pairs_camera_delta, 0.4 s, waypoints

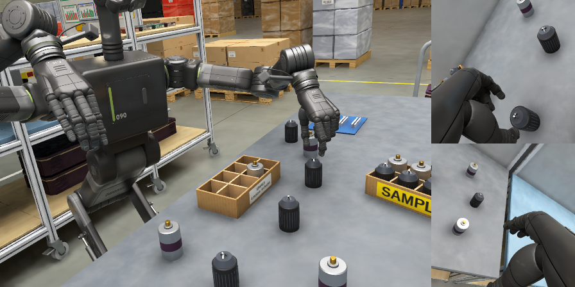R -237 -19 669, 9 93 36, 66 21 -72, 96, tips 15 -12 123, 21 106 124, 4 106 125, -13 107 122, -28 104 102. L 239 7 892, 9 93 36, -31 -32 90, 32, tips 15 -14 125, 15 -79 125, 7 -44 74, -10 -40 66, -21 -40 59. Base. Camera 456, -9 -93 -36

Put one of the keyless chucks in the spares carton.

R: position x=+0 y=+0 z=+0 rotation rx=+0.0 ry=+0.0 rz=+0.1 thumb thumb_x=+0 thumb_y=+0 thumb_z=+0 | L: position x=+4 y=+43 z=+16 rotation rx=+0.0 ry=+0.0 rz=-0.1 grip=+1 thumb thumb_x=+0 thumb_y=+0 thumb_z=+0 index index_x=+0 index_y=-1 index_z=+0 middle middle_x=+0 middle_y=+0 middle_z=+0 ring ring_x=+0 ring_y=+0 ring_z=+0 little little_x=+0 little_y=+0 little_z=+0 | base forward=+0 left=+0 turn_left=+0.0
